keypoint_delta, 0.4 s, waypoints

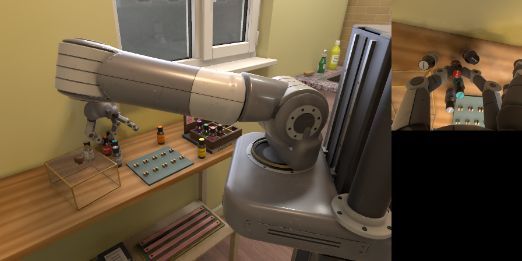R -351 466 863, -9 98 15, 70 -5 71, 15, tips 0 -20 176, 30 119 162, 0 18 178, -30 119 161. Base. Camera 543, 0 45 89, 100 1 0

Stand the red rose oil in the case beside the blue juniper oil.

R503468499510500512489501490t500518493i500487508m500471486r500487508 B501500500
